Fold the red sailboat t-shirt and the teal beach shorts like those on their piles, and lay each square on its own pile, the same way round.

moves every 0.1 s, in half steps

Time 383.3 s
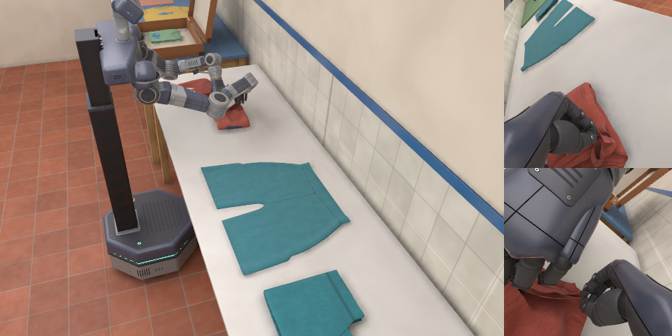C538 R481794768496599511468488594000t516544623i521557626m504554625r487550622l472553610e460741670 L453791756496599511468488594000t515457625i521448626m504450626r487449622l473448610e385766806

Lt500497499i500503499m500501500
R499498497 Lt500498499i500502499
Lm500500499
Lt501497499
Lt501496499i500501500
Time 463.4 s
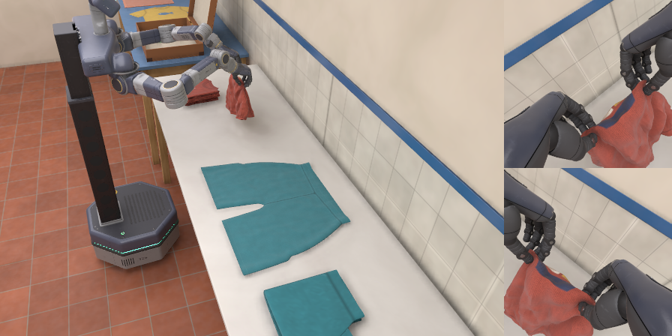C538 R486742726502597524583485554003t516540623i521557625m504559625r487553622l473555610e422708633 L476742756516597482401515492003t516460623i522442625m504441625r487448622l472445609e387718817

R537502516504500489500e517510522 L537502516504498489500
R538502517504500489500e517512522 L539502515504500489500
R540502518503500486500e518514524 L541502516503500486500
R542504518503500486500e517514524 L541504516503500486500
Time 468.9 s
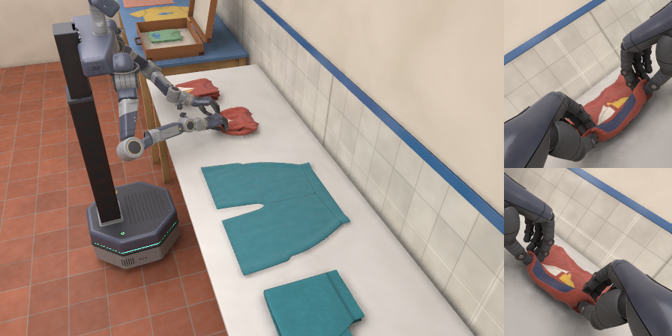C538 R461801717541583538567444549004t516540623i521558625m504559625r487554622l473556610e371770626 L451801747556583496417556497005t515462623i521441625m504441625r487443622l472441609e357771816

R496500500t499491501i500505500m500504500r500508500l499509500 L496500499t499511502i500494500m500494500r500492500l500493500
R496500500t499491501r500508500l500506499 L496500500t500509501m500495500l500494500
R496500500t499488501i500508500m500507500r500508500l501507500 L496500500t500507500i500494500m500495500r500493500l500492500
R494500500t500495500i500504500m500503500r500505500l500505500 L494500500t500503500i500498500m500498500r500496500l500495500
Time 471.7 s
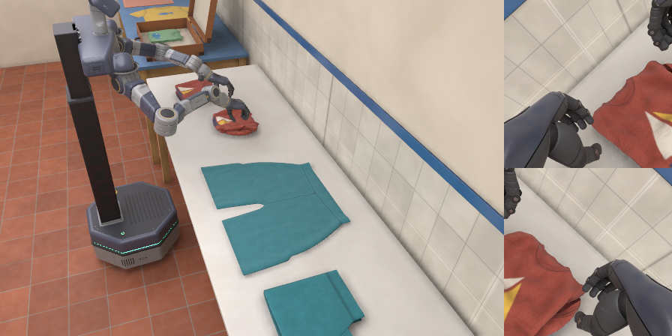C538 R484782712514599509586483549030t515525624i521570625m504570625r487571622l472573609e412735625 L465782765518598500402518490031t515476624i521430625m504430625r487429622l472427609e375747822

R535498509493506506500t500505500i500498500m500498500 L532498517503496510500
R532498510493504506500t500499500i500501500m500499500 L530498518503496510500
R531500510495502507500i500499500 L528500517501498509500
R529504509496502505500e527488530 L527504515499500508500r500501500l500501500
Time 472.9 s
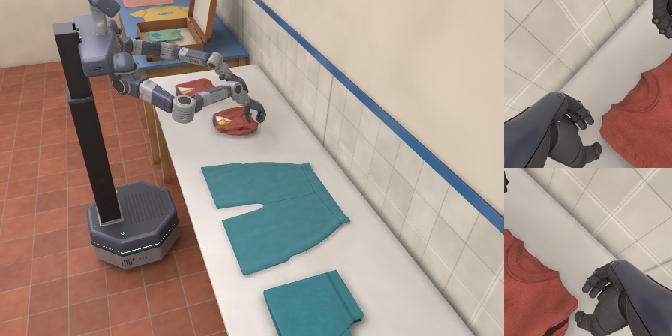C538 R502788717500600501589499545027t515526624i521569625m504569625r487570622l472572609e428730643 L481788773500600500401500489029t516475624i521431625m504431625r487430621l472428609e386740811

R507504503t500499500i500499500m500501500 L507504505
Rt500498500m500501500 L499500502
hold
hold
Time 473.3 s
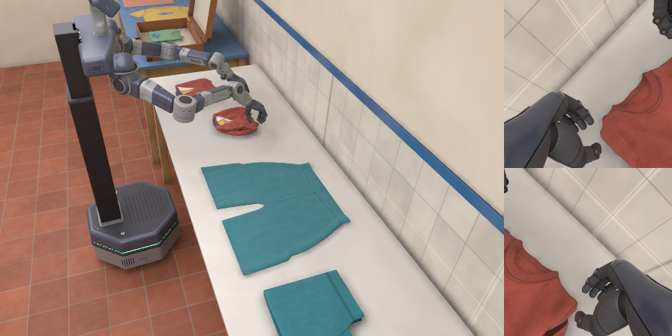C538 R503788717500600500589500545029t515524624i521568625m504569625r487570622l472572609e428731645 L482788773500600500401500488029t516475624i521431625m504431625r487430621l472428609e387740810

R500502504 L502504501500498500500
R503508508497502501500 L506510500499498502500
R503512510497500503500 L508512501500496504500
R503514510499500504500 L510514502
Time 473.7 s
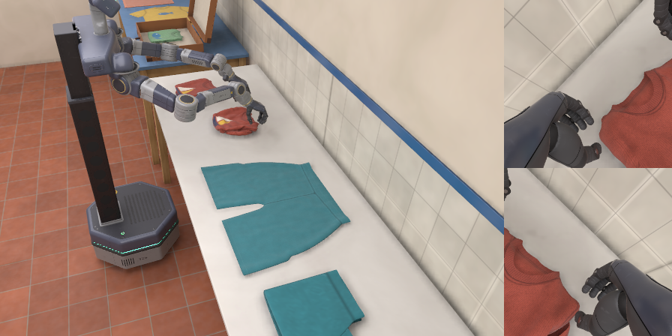C538 R504791718498600499589502545029t515524624i521568625m504569625r487570622l472572609e429731647 L484791773498600500401498486029t516475624i521431625m504431625r487430621l472428609e388740807

R503514508499500504500 L511514500499496502500
R503516510 L509516499499494504500
R501518509499500504500 L508518501499494504500
R502518507 L506520500499496504500
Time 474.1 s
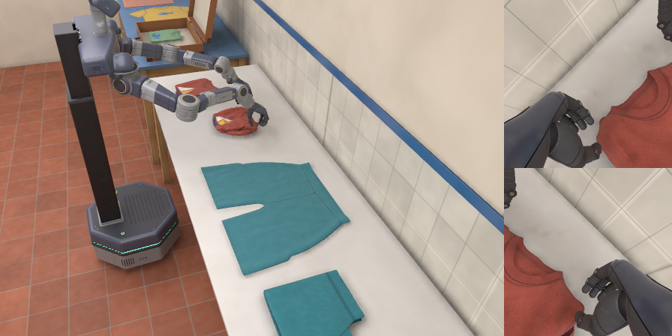C538 R505795720495600498589505545029t515524624i521568625m504569625r487570622l472572609e431733651 L487795773495600499402495483029t516475624i521431625m504431625r487430621l472428609e390740802

R500518506497500503500 L502520501499496504500
R499520504 L500520500501494503500
R497520503e504504512 L499520502
R497518501500500500500 L497520501
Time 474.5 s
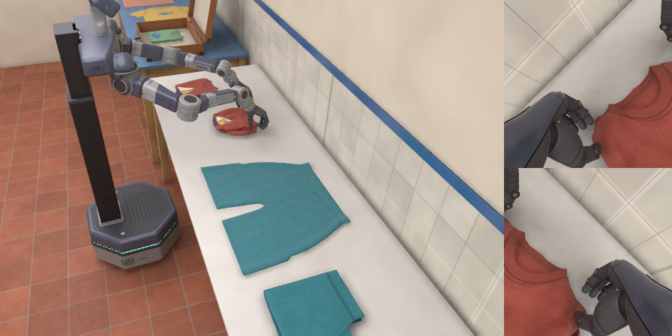C538 R505800720494600497589507545029t515524624i521568625m504569625r487570622l472572609e431734653 L487800773493600499402493480029t516475624i521431625m504431625r487430621l472428609e391741798

R498514499 L497518501
R498516499 L496516500
R498514499 L496516500
R497512501 L497514501
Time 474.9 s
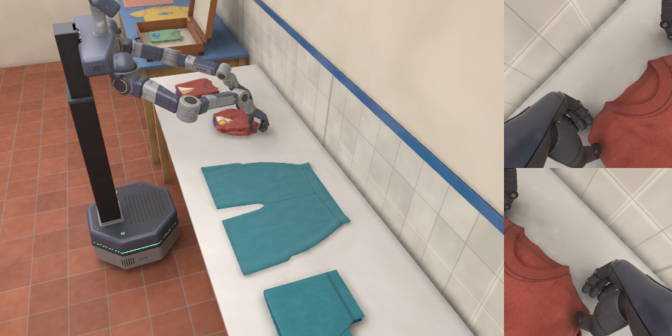C538 R505803720494600497589507545029t515524624i521568625m504569625r487570622l472572609e431736654 L487803773493600499402493480029t516475624i521431625m504431625r487430621l472428609e391742797

L497506501
R497502501 Lt499500500
hold
Rt500502500i500499500m500498500r500498500l500498500 Li500499500r500503500l500503500
Rt500504500m500499500r500494500l500494500 Lt500493499i500502500m500501500r500505500l500506500
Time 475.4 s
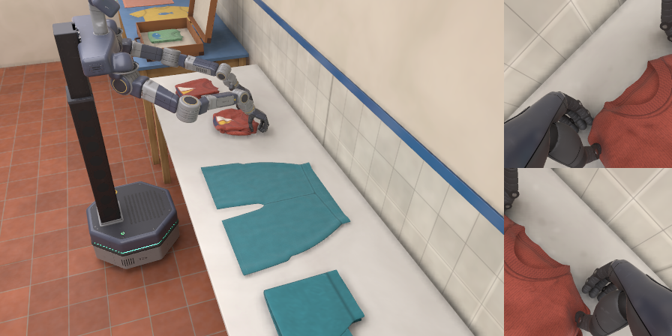C538 R505803720494600497589507545028t515525624i521568625m504568625r487569622l472570609e431737654 L487804773494600499402494480029t515476624i521432625m504431625r487432622l472430609e391742796

R496502500t500502500m500498500r500499500l500499500 L495504502t501487497i500505499m500503499r500505500
Rt501505499i500498499r500495500l500496500 Lt501482495i500508498m500504498
Rt501500500i500501500m500499500r500501500l500501500 L495504502m500504499r500502500l501502500
Rt501505499i500499500r500497500l500497500 Lt501493498i500504499m500503500r500502500
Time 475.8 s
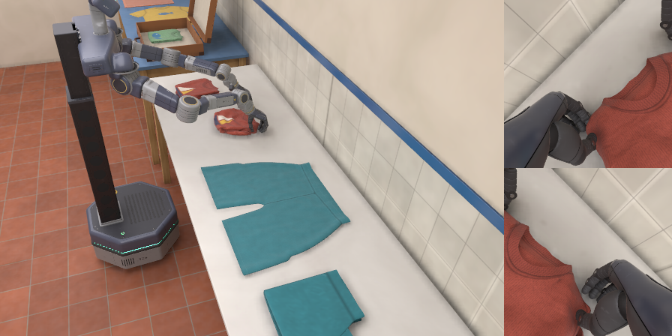C538 R505803720494600497589507545025t515527624i521567625m504567625r487565622l472567609e431737654 L487804773493600499402493480007t516459620i521439623m504435624r487436621l472434609e391743797

R497500501t500501501i500499501m500499500r500502500l500501500 Lt500497499i500502500l500502500
Rt501503500i500499500r500497500l500497500 L496500500t500498500i500502500m500502500r500502500l500502500
Rt501510498i500496499m500496499r500497500l500497500 Lt500500501i500501501r500502500l500502500
Rt501500500i500499500m500499500r500501500l500502500 Lt500503502i500500501r500502500l500502500
Rt500500501i500499500m500499500r500502500l500502500 Lm500501501r500502500l500502500
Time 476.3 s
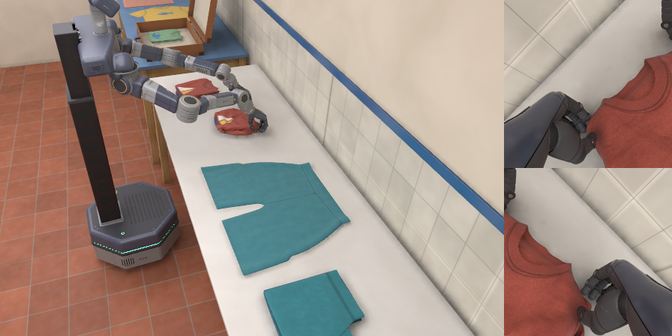C538 R505803720494600497589507545017t515532623i521564625m504565625r487563622l472564609e431737654 L487804773494600499402494480005t516459621i521440624m504437624r487439621l472437609e391743797

R496500500t500501500r500498500l500498500 Lt499504502r500502500l500502500
Rt500500501i500498500m500498500r500498500l500498500 L496502500t500502501m500501500r500502500l500502500
R494502498t500501500i500499500m500499500r500496500l501496500 L493502502t499500500i500501500m500502499r500502500e501494503
Rt501507498i500496499m500498499r500497500l501497500 L493502502t500501500l500501500
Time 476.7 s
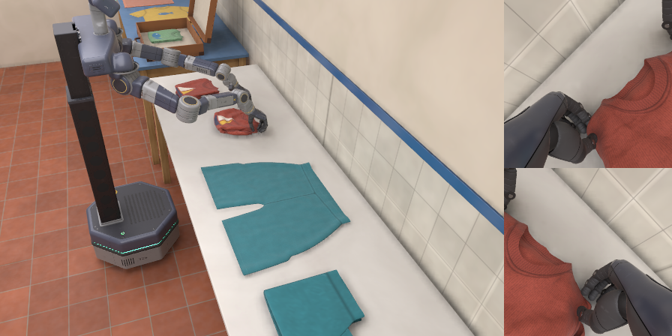C538 R505803720494600497589507545015t515533624i521563625m504563625r487562622l472564609e431737654 L487804773494600499402494480006t516460622i521440624m504438624r487441622l472440609e391742798

Rt500499500i500501500m500500501 Lt500502501i500500501m500501500
Rt500504499i500499500m500499500r500498500l500498500 Lt499503501
R497500501t501508498i500497499m500498499 Ll500501500
Rt501512496i500494498m500496498 Lt500501501r500501500
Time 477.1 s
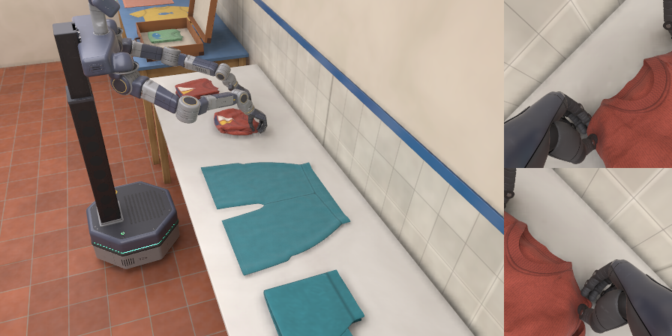C538 R504803720494600497589507545010t516537623i521561624m504562625r487559622l473561609e431737653 L487804773494600499402494480006t516462622i521441625m504439624r487442621l472440609e391742798

Rt501511496i500494498 Lt500496499i500502499m500502500l500501500
R496500500 L494502500t500494499i500504499
Rm500499500r500499500l500499500 Lt501490496i500506498m500504499r500501500l500501500
R496498499 L494502500t501490496
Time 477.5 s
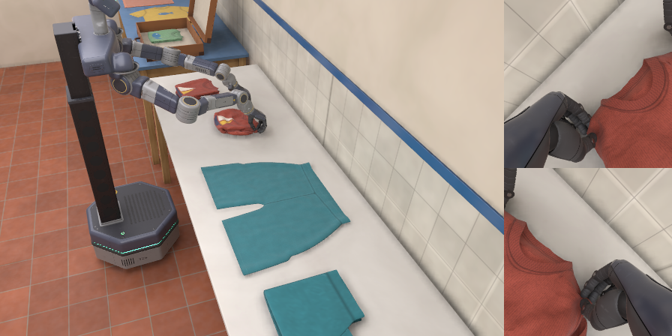C538 R504804720494600497589507545000t516544620i521558623m504560624r487559622l473561609e431737653 L486804773494600499402493480003t516459622i521442624m504440624r487443621l472441609e391742798

Rt500505499i499496500m500498500 Lt501492497r500502500l500502500
Lt501493498m500502500
R496498500t500506498i499495499r500499500l500499500 L494502500t501493498i500506498
Rt501507497i500494498m500497499r500498500l500498500 Lt501492497
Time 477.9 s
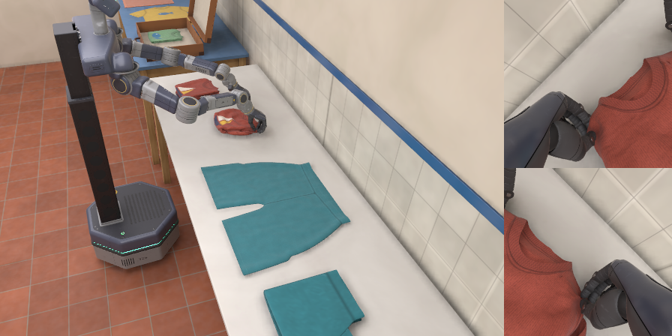C538 R504804720494600497589507545000t516544621i521558624m504559624r487558622l473560609e430737653 L486804773494600499402494480000t516456621i521442624m504443624r487445621l472443609e390742798

R496500500 Li499507498m500502499r500501500
R496500500 L494502500l500501500
hold
R496498500 L493502502
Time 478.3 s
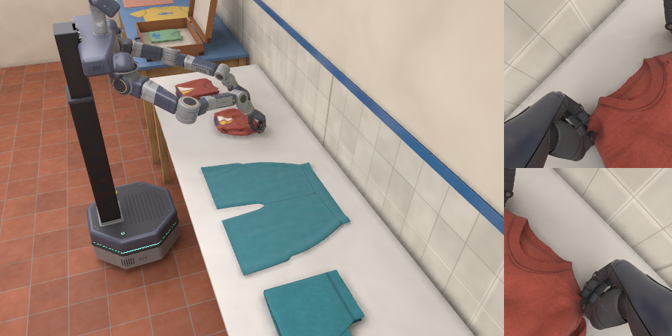C538 R504804719494600497589507545000t516544621i521558624m504557624r487556622l472558609e430737652 L486804772494600499402494480000t515456621i521442625m504443624r487446621l472444609e390742799

hold
Rr500499500 Li500508498
hold
Lt501492497
Lm500502500
L496504500r500501500
Lt501491497l500501500
Lm501502499
Li499508497
Lm500503499r500501500
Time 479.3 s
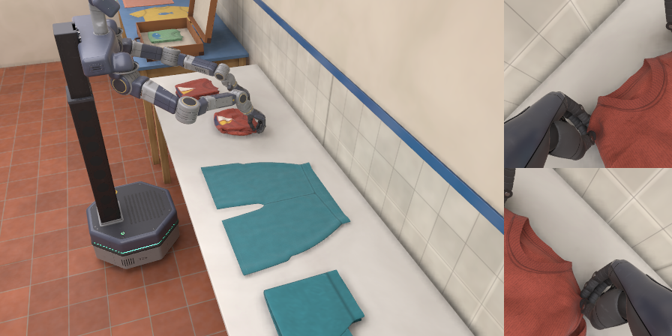C538 R503804719494600497589507545000t516544621i521558624m504557624r487555622l472558609e430737652 L485804773494600499402494480000t515456622i521442625m504444624r487447621l472445609e390742799

L496502500
R497494501 L495498502
R496486500501500498500 L493490502500500500500i500509497
R496480500501500496500 L494482500499500497500
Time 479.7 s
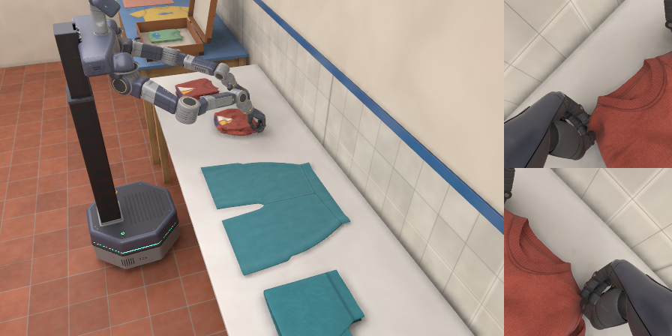C538 R503802719495600497589506545000t516544621i521558624m504557624r487555622l472558609e430736652 L485803773494600499402494480000t515456622i521442625m504445624r488448621l472445609e390742800

R494478500t500508497l500499500 L494476498500500496500t502491497
R494476500501500496500 L494474498501500496500l501501500
R494474500 L494474500501500496500t501490496
R493474502501500496500e499486491 L494474500
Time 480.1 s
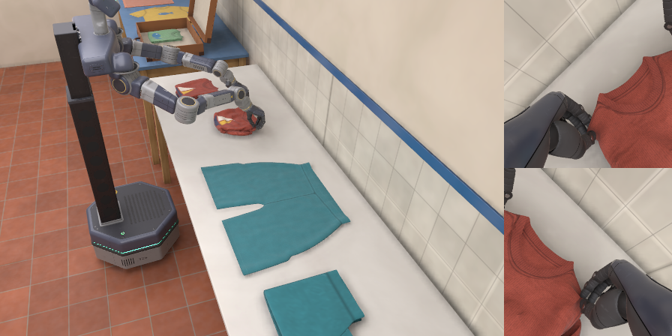C538 R503797719497600498589503545000t516544621i521558624m504557624r487555622l472557609e430735649 L484797772497600500402497480000t516455622i521442625m504445624r488448621l473446609e389741803

R496476500e500486494 L494474500500500496500
R496476500503500497500e501490496 L494474498
R495476502 L494476498501500498500
R496480500501500498500 L496480499501500498500
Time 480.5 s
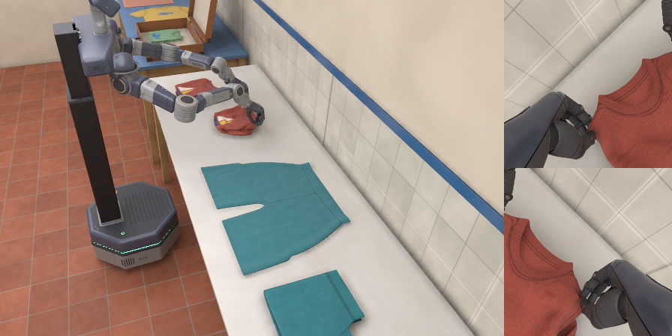C538 R502793719499600500589501545000t516544621i521558624m504557624r487555622l472557609e429732647 L484793772499600500402499480000t516455622i521442625m504445624r488448621l473446609e389740805

R496484500501500498500 L496484500501500496500
R496490500501500498500 L495490502
hold
hold
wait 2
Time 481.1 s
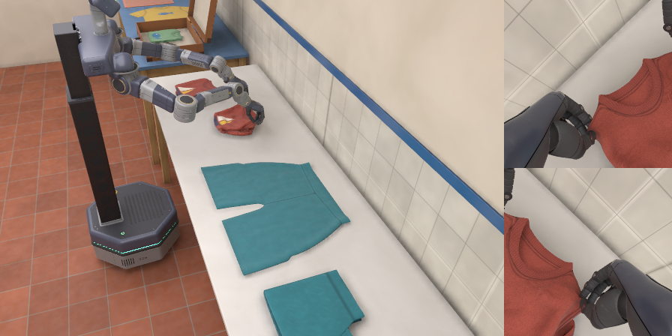C538 R502791719500600500589500545000t516544621i521558624m504557624r487555622l472557609e429731646 L484791772500600501402500480000t516455622i521442625m504445624r488448621l473446609e389740806

hold
hold
R492488499 L492490499
R485480499501500498500 L486480497499500497500
R484474498 L484474496
